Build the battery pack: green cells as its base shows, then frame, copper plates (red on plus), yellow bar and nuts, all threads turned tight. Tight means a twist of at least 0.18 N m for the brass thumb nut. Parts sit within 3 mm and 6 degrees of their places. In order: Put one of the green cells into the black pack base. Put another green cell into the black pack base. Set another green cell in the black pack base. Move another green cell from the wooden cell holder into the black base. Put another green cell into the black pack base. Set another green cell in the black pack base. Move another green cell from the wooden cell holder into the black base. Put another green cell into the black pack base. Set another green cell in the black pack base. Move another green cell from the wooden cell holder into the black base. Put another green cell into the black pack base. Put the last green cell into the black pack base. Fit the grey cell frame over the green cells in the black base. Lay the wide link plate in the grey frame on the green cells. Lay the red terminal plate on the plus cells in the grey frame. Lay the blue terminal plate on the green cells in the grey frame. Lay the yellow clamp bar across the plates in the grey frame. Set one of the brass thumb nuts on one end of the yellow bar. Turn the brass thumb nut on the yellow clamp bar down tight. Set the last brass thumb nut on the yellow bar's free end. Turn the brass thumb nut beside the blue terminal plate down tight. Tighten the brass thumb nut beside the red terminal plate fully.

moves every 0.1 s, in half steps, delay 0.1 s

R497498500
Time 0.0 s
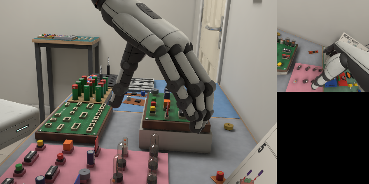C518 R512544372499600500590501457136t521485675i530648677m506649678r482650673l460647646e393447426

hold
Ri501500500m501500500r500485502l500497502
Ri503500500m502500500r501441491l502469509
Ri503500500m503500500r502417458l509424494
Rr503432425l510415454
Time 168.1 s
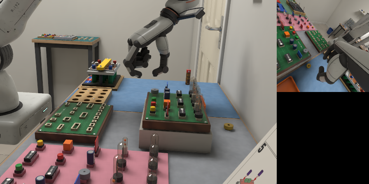C518 R513559475501600500405501469019t524538654i524596656m509562605r486557593l470556584e441475482

R514564474500550500500
R510566484501532499500
R504554493501514499500
R500536497
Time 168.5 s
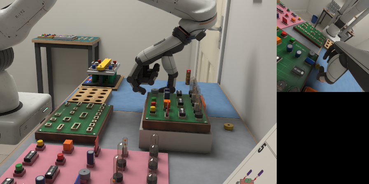C518 R517572469499600500400499507019t524538654i524596656m509562605r486557593l470556584e450483476

R499520499
hold
R497500500
hold
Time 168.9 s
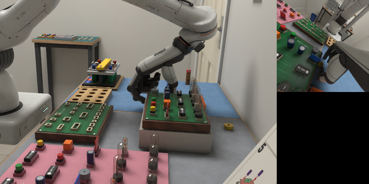C518 R517578469499600500400499509019t524538654i524596656m509562605r486557593l470556584e451484475

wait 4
R497498500
hold
hold
R501500499500522500500
R503504497500540500500
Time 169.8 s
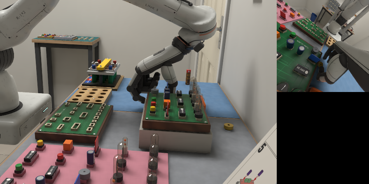C518 R517578469500600500400500508019t524538654i524596656m509562605r486557593l470556584e451484475

R501508499501530499500
R500510500501512499500
R499512499
R499514499t500503500i500497500
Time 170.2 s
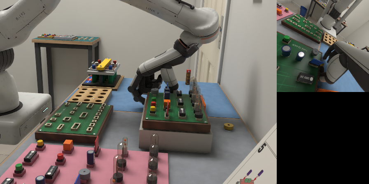C518 R517580469500600500404500528019t524538654i524596656m509562605r486557593l470556584e452485473

R497514500t500505500i500495500
R497512500
R497506500i501495500
Rt500501500i501495500
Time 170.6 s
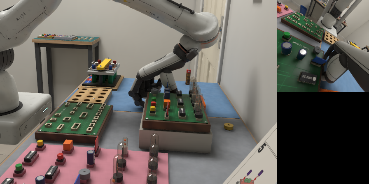C518 R517583469500600500404500528013t524542654i524592656m509562605r486557593l470556584e453486473

Rt500501500i501495500
Rt500503500i500495500
Rt500499500i500499500
Rt500501499i500498499m500500499r500500499l500500499
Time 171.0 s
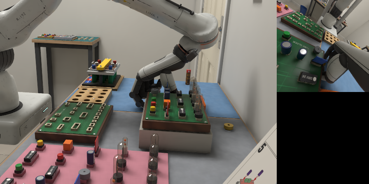C518 R517583469500600500404500528010t524543655i525587657m509562605r486557593l470556584e453486473

Rt501504498i501496498m500500495r500500496l500500496
Rt501506498i501495497l501500496
Rm500500495r500500496l501501496
Rt501506498i501494498m500500496r500500496l501501496
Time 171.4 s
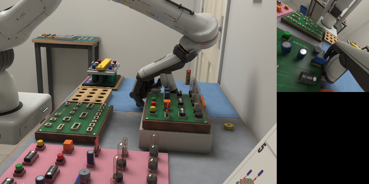C518 R517583469500600500404500528009t524544654i526585656m509562601r486557590l470556581e453486473

R499494499m500500496r500500496
R497470500m500500496r499501496l500501497
R497444503500496500500m500500496r499501496l500501497
R494424509500474500500m500500496r500501496l500501497
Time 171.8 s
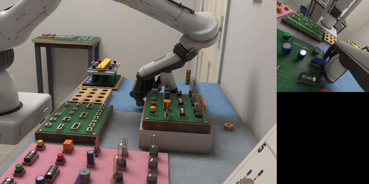C518 R517581469500600500404500528008t525544654i526585656m509562596r486557585l470557577e452485473

R490420516500452500500m500500496r500501497l500501497
R488426524499438501500
R483436531497430500500m500501497r499502498l500501498
R478448543497428500500
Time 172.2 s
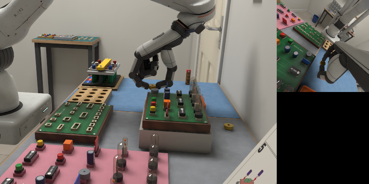C518 R516564472501600501400501497008t525544654i526585657m509562591r486558581l469559573e447479478

R472454551497428503500
R471466556497428503500m500501500r500502499
R468476558499428501500
R467482563499428501500
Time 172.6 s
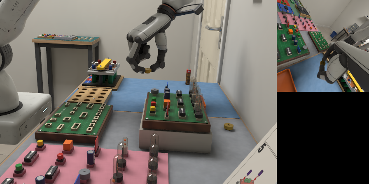C518 R510554484500600501420501440009t525544654i526585657m509563589r486561579l469559572e431469489

R467488563499430501500
R466494564500428500500
R466498564500430500500
R466498564500430500500
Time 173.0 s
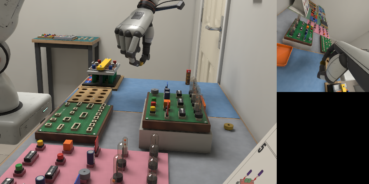C518 R504552496500600500457500410009t525544654i526585657m509564589r486561579l469559572e420463492

R467498563500430500500
R467496563501430499500
R467496563501430499500
R466496561501428499500
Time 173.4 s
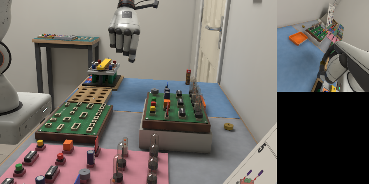C518 R497552510500600499510499400009t525544654i526585657m509564589r486561579l469559572e405458490

R467498560503430500500
R468498561503430500500
R467496563503430500500
R467496563503430500500
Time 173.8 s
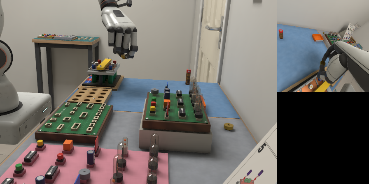C518 R489553526500600499566499425009t525544654i526585657m509564589r486561579l469559572e389456482

R468496561503430500500
R468498561503428500500
R470498560503430500500
R468496561506430500500
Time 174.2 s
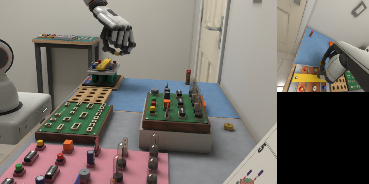C518 R483553539500600498593500463009t525544654i526585657m509564589r486561579l469559572e383456475

R468496561506434500500
R467496566503452500500
R467500568503472500500
R478516548504486501500
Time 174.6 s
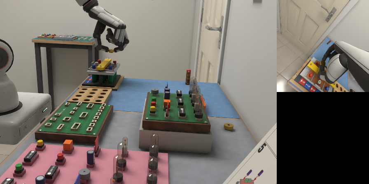C518 R475552555501600498599500512009t525544654i526585657m509564589r486561579l469559572e380456471

R490528521
R499522504
R500510500
hold
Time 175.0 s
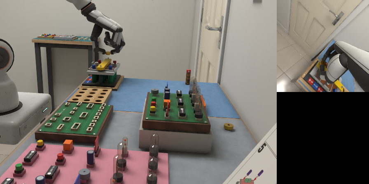C518 R473557560500600499599500516009t525544654i526585657m509564589r486561579l469559572e382456473

hold
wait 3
R500498497
R501498496
hold
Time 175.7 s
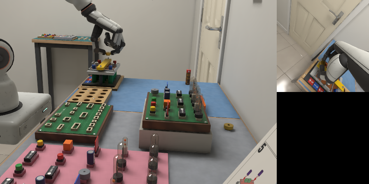C518 R473557560500600500599500515009t525544654i526585657m509564589r486561579l469559572e382456473

hold
hold
R500502497
R500506497
R500508497
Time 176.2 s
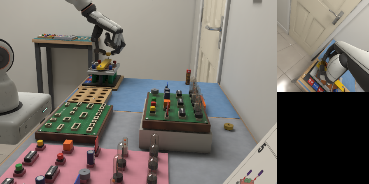C518 R473558560500600500599500515009t525544654i526585657m509564589r486561579l469559572e382456473

R500508497
R500508497
R500506497
R499506499
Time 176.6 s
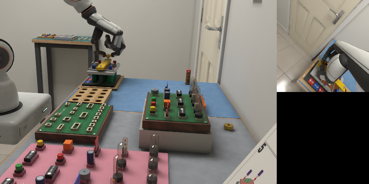C518 R473560560500600500599500515009t525544654i526585657m509564589r486561579l469559572e383456474

R499506499
hold
hold
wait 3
R500500497500520500500t501508498i501492497
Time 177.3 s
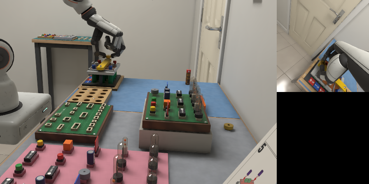C518 R473561560500600500599500515009t525544654i526585656m509564589r486561579l469559572e383456474

R497500497500542500500i501492496
R497500497500566500500t501509497i501491496
R497500497500586500500
R497500497499598501500
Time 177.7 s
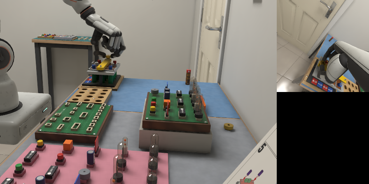C518 R473561560500600501599500486008t525545654i525584656m509564589r486561579l469559572e387456479

R496500499499602501500
R497500500499606501500
R497500500497606503500
R497502500497606503500
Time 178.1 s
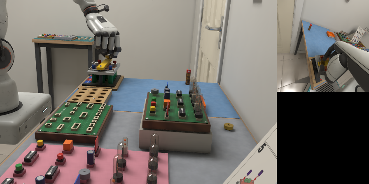C518 R472560560501600501562500422008t524544654i525584656m509564589r486561579l469559572e398459498

R497502500500606503500
R500500500500604503500
R500500500500606503500
R501500501501604501500
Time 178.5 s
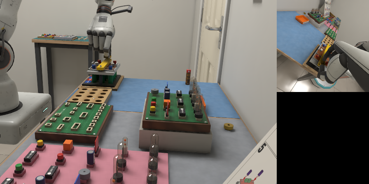C518 R471561560501600500479500402008t524544654i525584656m509564589r486561579l469559572e415469515

R501500501501606501500
R501500501503600503500
R503500500503594503500t502507498i501494498
R501500499501576501500t500502499i500498499
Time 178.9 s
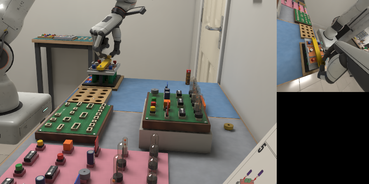C518 R472561561501600499417500444008t524544654i525584656m509564589r486561579l469559572e424472514

R501500499503556500500t500499500i500501500
R501500499503530500500t500499500i500501500
Rt501498500i500502500
Rt501498500i500502500
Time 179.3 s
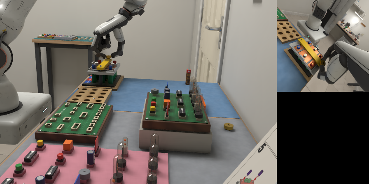C518 R472561562500600499403500476011t523543654i525586656m509564589r486561579l469559572e426472511

R500498497503500500500t500497500i500502500
Rt500499500
Rt500501500
Ri499502500m500498507r500498506l501498505
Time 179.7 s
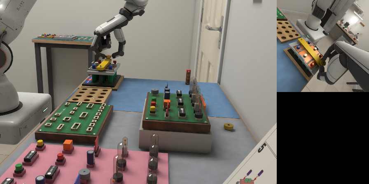C518 R472561561500600500403500476014t524540654i525588656m509564589r486561579l469559572e426472511

Rt500502500m500499508r500498505l500498505
Rm500500508r500497509l501497508
R496498499i500501500m499500509r500500506l500499505
Rr500500505l500500504
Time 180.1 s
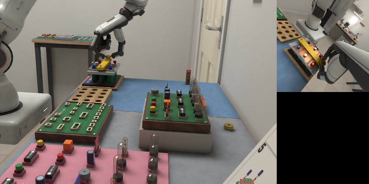C518 R472561562500600500403500476012t524542654i525590656m509562597r486558586l469557578e426472511

Rm500499505r500500503l501500502
Rm500500502l501499503
R499498499r500499502l501500502
R500498497500488500500r500499502l501500502
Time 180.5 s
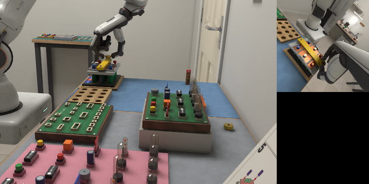C518 R472561562500600500403500476013t524542654i525591656m509561604r486558592l470556583e425471511

R500496497500470500500
R500496497500448500500
R500498497499424499500
R497500497499408499500
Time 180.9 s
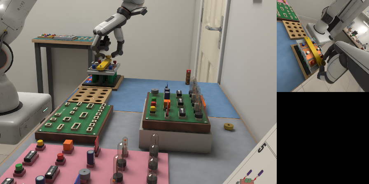C518 R472561561500600501419500442012t524543654i525591656m509562605r486557593l470556584e424472514

R497500497499400499500m500500501
R499498496499396499500
R499498496497394497500
R499496496497396497500
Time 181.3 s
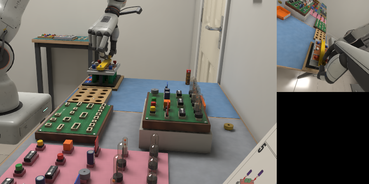C518 R472561561500600501482501402012t524543654i525591656m509561605r486557593l470556584e413468514

R499496496499396499500
R499498496499396499500
R500498497500396497500
R499496499500396497500
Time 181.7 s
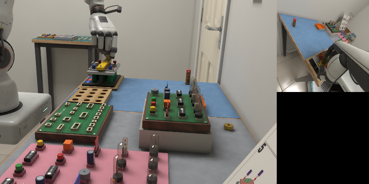C518 R472561560499600500557501418012t524542654i525591656m509561605r486557593l470556584e400460501

R500496497500396497500
R500498497501398499500
R500498497503404497500
R499498499503416497500t500505500i500495500
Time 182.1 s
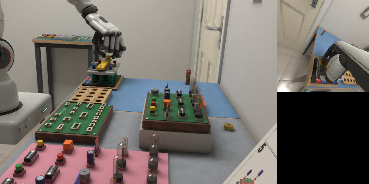C518 R473561560499600499596501471012t524543654i525591656m509561605r486557593l470556584e391456487

R499496499504436499500
Ri500495500
R500498497501512499500t500500499i500498498
R500498497501550499500t501503498i501495497m500500497r500500497l500500497
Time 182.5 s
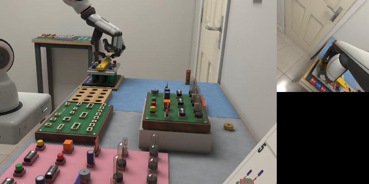C518 R473561560499600500600501506008t524545655i525588657m509561605r486557593l470556584e384456476

R497500497501576499500t501507496i502492495m500499495r500500496
R499498499500592500500t501508497r500500496l501500496
R499498499499600501500t500509497i501492497m500500495r500500496l501501496
R499498499499604501500m500500495r500500496
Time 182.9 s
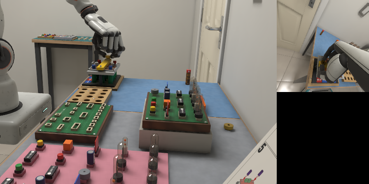C518 R472561560500600501587500450007t525545654i526587656m509560600r486557589l470556580e391456486

R497498500499604501500m500500496r500501496l501501497
R499500499499604501500t501508497m500500496r500501496l500501497
R500500500500604503500m500500496r499501496l500501497
R500498500500606503500
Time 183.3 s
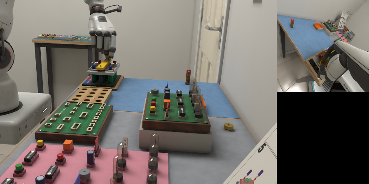C518 R472561560501600500526500403007t524546654i525587656m509561594r486558584l470558576e403462506

R500498500500602503500m500501497r499501497l500501497
R500500500501604501500
R500500500503604503500
R501498499503604503500m500502498r500502499l500501499
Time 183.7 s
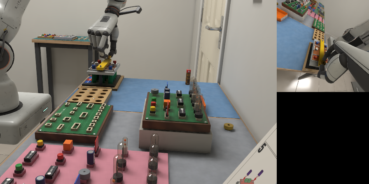C518 R472561561501600499442500419007t525546654i525587656m509562591r486558580l469559573e420471516

R501498499503596503500
R501498499501584501500t501504498i501496498m500501500r500501500
R501498499503566500500t501500500i500500501m500498501r500499501l500499501
R499498499504540501500t500499500i500501500
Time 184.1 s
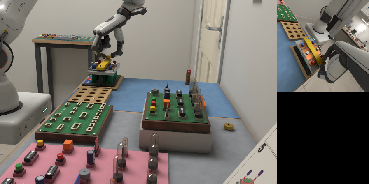C518 R472561561500600498405500468009t525545654i525588657m509563590r486559580l469559573e426472512

R499498499504518501500t500498500i500501500m500499501r500499500
Ri500502500l501500500
Rt500499500i500501500
hold
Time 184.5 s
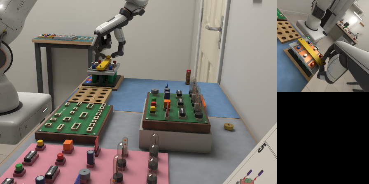C518 R472561561500600499403499476011t525543654i525590657m509562591r486559581l469559573e426472511

R500498497501488499500
R499498496501470499500
R497498497500446500500
R497498497500424500500i500501500m500500503r500499503l500499502
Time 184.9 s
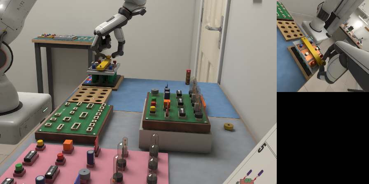C518 R472561561500600501408500461012t525543655i525590657m509562591r486558580l469559573e425472512

R496498499499408499500m500499508r500500505l500500504
R496498499497398500500m500500509r500499505l501498506
R497498497496396499500m500500509r500499508l501499505
R499500496497396497500m500501506
